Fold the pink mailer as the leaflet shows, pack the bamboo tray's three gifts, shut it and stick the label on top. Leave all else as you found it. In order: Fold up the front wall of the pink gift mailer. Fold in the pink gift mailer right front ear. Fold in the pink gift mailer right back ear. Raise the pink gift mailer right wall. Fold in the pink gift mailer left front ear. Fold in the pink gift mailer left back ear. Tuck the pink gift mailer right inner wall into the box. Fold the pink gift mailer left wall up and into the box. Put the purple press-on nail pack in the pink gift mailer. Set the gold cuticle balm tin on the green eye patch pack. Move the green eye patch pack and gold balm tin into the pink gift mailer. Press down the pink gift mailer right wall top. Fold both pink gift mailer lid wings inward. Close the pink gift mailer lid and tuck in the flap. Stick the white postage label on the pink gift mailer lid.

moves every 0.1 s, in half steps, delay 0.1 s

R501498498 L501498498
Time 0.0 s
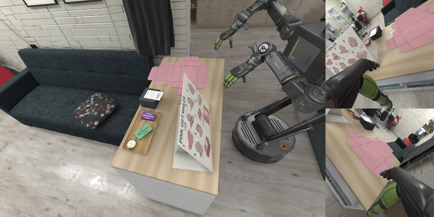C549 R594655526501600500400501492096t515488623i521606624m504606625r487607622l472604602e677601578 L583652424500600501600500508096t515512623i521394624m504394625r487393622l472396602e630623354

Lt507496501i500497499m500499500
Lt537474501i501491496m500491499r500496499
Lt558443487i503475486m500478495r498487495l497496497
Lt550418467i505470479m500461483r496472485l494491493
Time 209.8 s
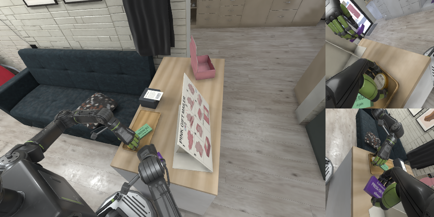C549 R464656311514598510442500582045t516515624i521576625m504575625r488574622l472571609e500627221 L428681348507599508421500561048t515485624i521423626m504421625r487427622l472425609e336650377

L499476502
L503462508500504500500
L513458519500506500500
L524472534500510500500
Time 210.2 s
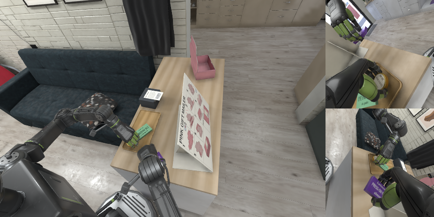C549 R464656311514598510442500582045t515515624i521576625m504575625r488574622l472571609e500627221 L429675350506600507422500563048t515485624i521423626m504421625r487427622l472425609e338648377

L533488547500514500500
L535498554500514500500
L536500553501514498500
L532502546501514498500
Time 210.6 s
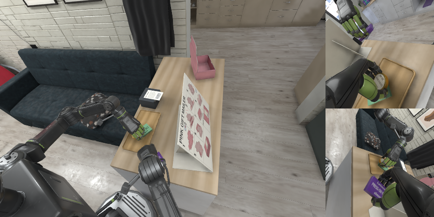C549 R464656311514598510442500582045t515515624i521576625m504575625r488574622l472571609e500627221 L436673360507600507428500570048t515485624i521423626m504421625r487427622l472425609e345645377

L525506538500510500500
L514516523500506500500
L502522507t499489499m501507499
L497514500
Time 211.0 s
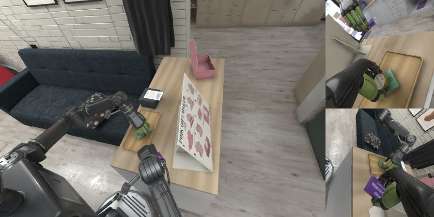C549 R464656311514598510442500582045t515515624i521576625m504575625r488574622l472571609e500627221 L441677367508600506433500575048t515485624i521423626m504421625r487427622l472425609e352646375

hold
hold
hold
L496500499t500494500i500502500m500503500
Lt500499500i500499500m500500501
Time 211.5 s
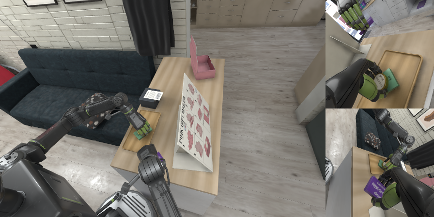C549 R464656311514598510442500582045t515515624i521576625m504575625r488574622l472571609e500627221 L441678367508599506433500574048t515485624i521423626m504421626r487427622l472425609e352646375

L497500500t500502500i500498500m500498500r500498500l500498500
L497500500t500504500i500496500m500496500r500495500l500495500
Lt500510500i500489500m500490499r500485500l500487500
Lt500515500i500484500m500486500r500481500l500483498
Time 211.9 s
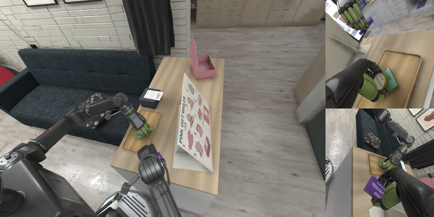C549 R464656311514598510442500582045t515515624i521576625m504575625r488574622l472571609e500627221 L441678367508599506433500574055t515488625i521420626m504417626r487424622l472422609e352646375

Lt500511500r500485500l501487498
Li500494499m500495499r500492499
L496498502m500499499
Ll500498499
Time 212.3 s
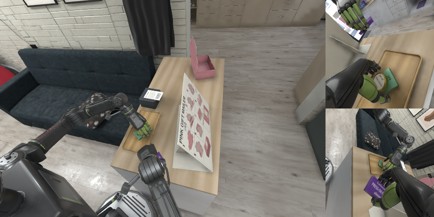C549 R464656311514598510442500582045t515515624i521576625m504575625r488574622l472571609e500627221 L441678367508599506433500574081t514501625i521405626m504405626r487406622l473406607e352646375

L495498503500502500500
Rt498510499r499499500 L493498502
L496504502e496496502
L497510500
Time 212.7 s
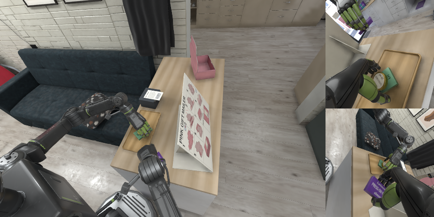C549 R464656311514598510442500582045t515515624i521576625m504575625r488574622l472571609e500627221 L440678368508599506434500575081t514501625i521405625m504405625r487405621l473404607e351646375

L497514500
L498514499
L498510499
hold
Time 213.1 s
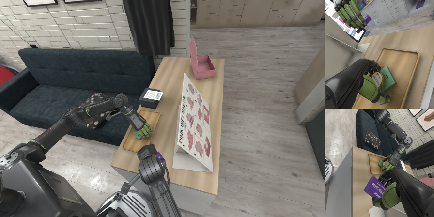C549 R464656311514598510442500582045t514515624i521576625m504575625r487574622l472571609e500627221 L440681368508600506434500575081t514501625i521405625m504405625r487405621l473404606e351647375

L496500499
Rt501510499i500495499
hold
Li500501501
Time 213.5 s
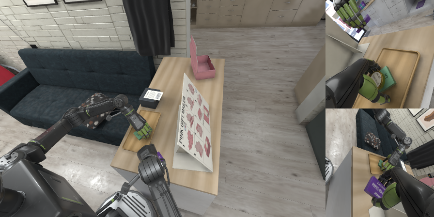C549 R464656311514598510442500582045t514515624i521575625m504575625r487574622l472571609e500627221 L440681368508599506434501575081t514501625i521405625m504405625r487405621l473404606e351647375

Lt501495500i500508501m500506501r500507500l500510503
L497498500t501489500i500513500m500512500r500513500l500512503
L497498500t500489500i500511500m500512500r500513500l500511502
L497498500t500490500i500511500m500512500r500512500l500506500
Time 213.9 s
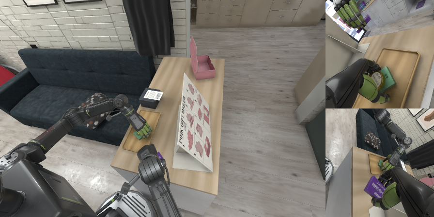C549 R464656311514598510442500582045t515515624i521575625m504575625r487574622l472571609e500627221 L440681368508600506434501575066t515494625i521413625m504414625r487415621l473414609e351647375

Lt500490500i500505500m500505500r500505500l500504500
Lt500502500i500505500m500499500r500499500l500504500
Li500505500
Lt499499500i500501500m500502500r500501500l500502500
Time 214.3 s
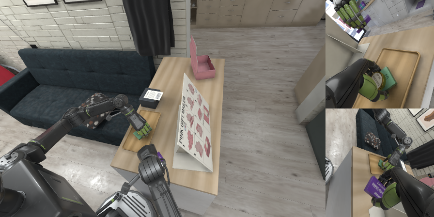C549 R464656311514598510442500582045t515515624i521575625m504575625r487574622l472571609e500627221 L440681368508600506434500575058t516490625i521418625m504418626r487419621l473420609e351647375

Lt500492500i500502500m500504500r500501500
Lt501487499i500503499m500505499
Lt501489499i500504500m500503499r500501500
Lt500490499i500506500m500505499l500502500
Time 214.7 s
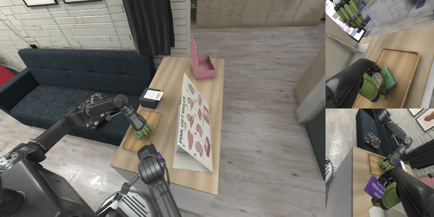C549 R464656311514598510442500582045t515515624i521575625m504575625r487574622l472571609e500627221 L440681368508600506434500575056t515490625i521418625m504419626r487419621l473421609e351647375

Lr500502500
hold
hold
L497490500
L497478500
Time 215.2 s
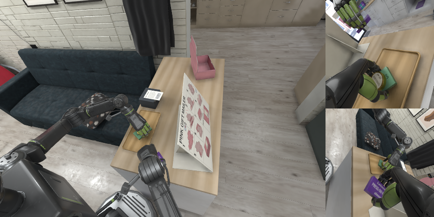C549 R464656311514598510442500582045t515515624i521575625m504575625r487574622l472571609e500627221 L440681368508600506434500575056t516490624i521419626m504420625r487420621l472423609e351647375

L498458499
L496446499
L483446498500496500500
L466456497500490500500
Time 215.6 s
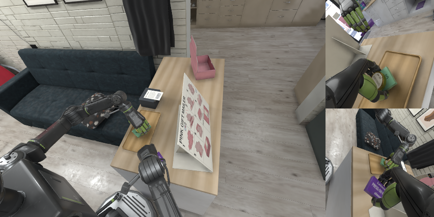C549 R464656311514598510442500582045t515515624i521575625m504575625r487574622l472571609e500627221 L440673368508600506434500575056t516490624i521419626m504420625r487420621l472423609e352643376

L444466497501482498500
L428476498501478498500
R497498500500500500500 L420480497500476500500
L422480496499476502500e417488505
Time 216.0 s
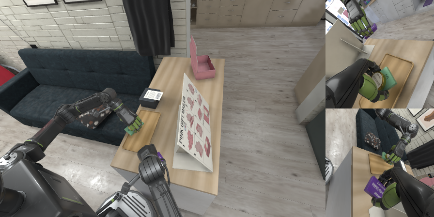C549 R464656311514598510442500582045t515515624i521575625m504575625r487574622l472571609e500627221 L429666367507599508425500567056t516490624i521419626m504420625r487420622l472423609e340642379

R498498499 L425482496499476502500
L423480497500476500500
L423482497500478500500
L423480497500478500500
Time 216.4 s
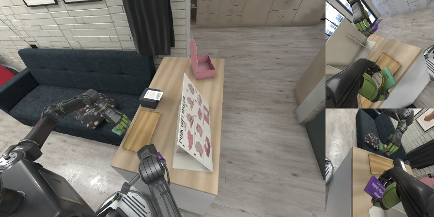C549 R464656311514598510442500582045t515515624i521575625m504575625r487574622l472571609e500627221 L410662367505599509413500550056t516490624i521419626m504420625r487420621l472423609e316639378

L425480496500476500500
L423480494499476502500
Rt500510499m500497500r501498499 L422482496499476502500
L429484497500478500500
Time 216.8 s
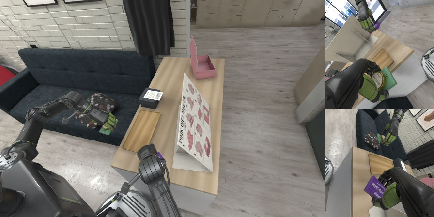C549 R464656311514598510442500582045t515515624i521575625m504575625r487574622l472571609e500627221 L396658366504599510407500536056t516490624i521419626m504420625r487420622l472423609e302636374

L457488497500486500500
L486494498
Rm501496499r500501500
hold
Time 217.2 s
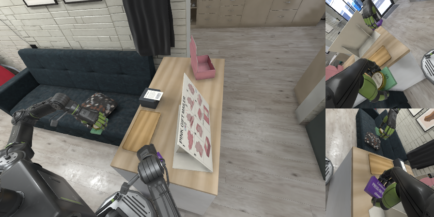C549 R463656311514598510442500582045t515515624i521575625m504575626r488572621l472571609e500627221 L386656365503599510403501525056t516490624i521419626m504420625r487420622l472423609e292633369

hold
hold
B499496500
B495486499
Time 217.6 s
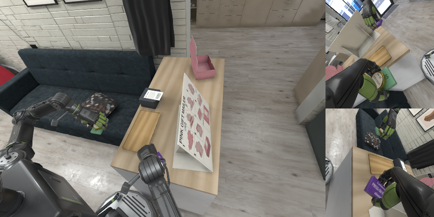C549 R464656311514598510442500582045t515515624i521575625m505575626r488573621l472571609e500627221 L386656365503599510403500525056t516490624i521419626m504420625r487420622l472423609e292633369

B490472499
B485459498
B482451498
B481447498
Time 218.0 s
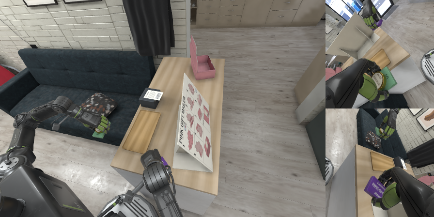C549 R470656302515598510442500582045t515515624i521575625m505575626r488573621l472571609e507627210 L392657357503600509403501526056t516490624i521419626m504420625r487420622l472423609e299633360

B481448498
L496500505 B484455498
B487465498
B492478499
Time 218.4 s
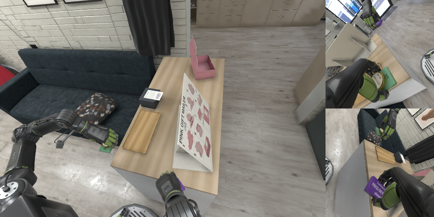C549 R485656280514598510443499582045t515515624i521575625m505575626r488573621l472571609e520627191 L408656335503599510404500526055t516490624i521419626m504420625r487420622l472423609e313633341

Rt501510499m499496499 B497491500
B500497503
B499495507
B498489511
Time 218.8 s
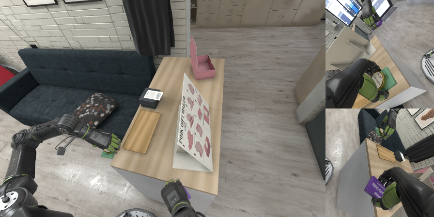C549 R488656277515598510442500582045t515515624i521575625m504575626r488573621l472571609e525627186 L410656331503599510403500526056t516490624i521419626m504420625r487420622l472423609e316633334

B497483515
B496478520
B495474525
B495470529
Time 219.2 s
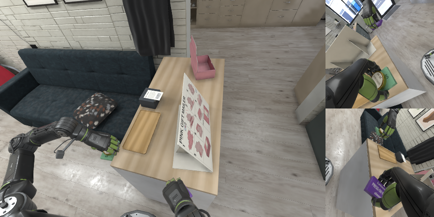C549 R491656276514598511439500579045t515515624i521575625m504575626r488573621l472571609e530627186 L411656327502599510402500522056t516490624i521419626m504420625r487420622l472423609e317633327

Lt498490499 B495466532
B494462536
B493458540
B493455543
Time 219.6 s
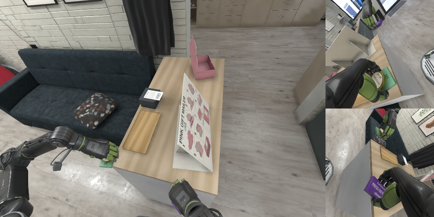C549 R496656275513598512432500573045t515515624i521575625m504575626r488573621l472571609e545627190 L412656318502599510401500512056t515490624i521419626m504420625r487420622l472423609e318633308

Lt501489499 B493451546
B493448550
B492445553
B492443554
